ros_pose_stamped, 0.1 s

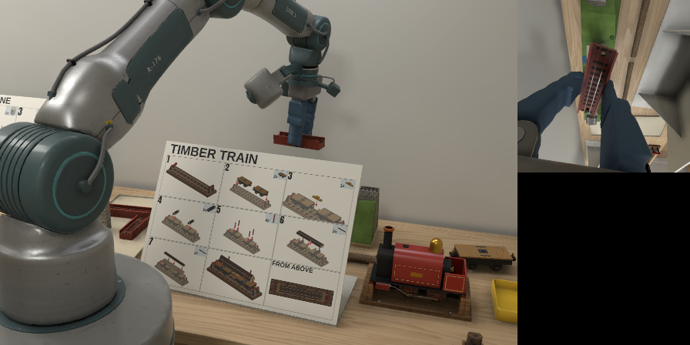R 740 51 1060, 2 10 -99, -100 -6 -2, 32. Base. Camera -391 -608 1439, 78 53 -33, 56 -83 1
pose: {position: {x: 0.7400, y: 0.0507, z: 1.0596}, orientation: {x: -0.729, y: 0.683, z: 0.028, w: 0.043}}
gripper: {position: 0.0325}
base: {forward: 0.0000, left: 0.0000, turn_left: 0.000}

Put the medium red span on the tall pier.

pose: {position: {x: 0.7640, y: 0.0038, z: 1.0471}, orientation: {x: -0.766, y: 0.641, z: 0.041, w: 0.036}}
gripper: {position: 0.0004}
base: {forward: 0.0001, left: -0.0001, turn_left: 0.000}
